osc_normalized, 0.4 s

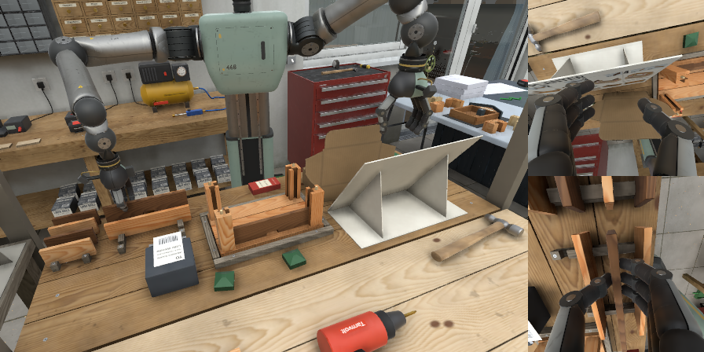R 446 -432 951, -5 -1 -100, -97 -25 5, 6, tips 0 -12 144, 23 12 146, 0 12 146, -23 12 146. L 542 383 1190, 0 0 -100, 0 -100 0, 64, tips 0 42 145, 23 -40 147, 0 -40 147, -23 -40 147. Base. Camera 1257 -43 1498, -86 7 -51, 10 99 -4

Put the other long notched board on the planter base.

[0.102, 0.082, 0.544, 0.001, 0.005, 0.000, 1.00, 0.000, 0.000, 0.000, 0.000, 0.000, 0.000, 0.000, 0.000, 0.000, 0.000, 0.000, 0.000, -0.005, -0.003, 0.003, 0.000, 0.000, 0.000, -0.01, 0.000, 0.000, 0.000, 0.000, 0.000, 0.000, 0.000, 0.000, 0.000, 0.000, 0.000, 0.000, 0.000, 0.000, 0.000]
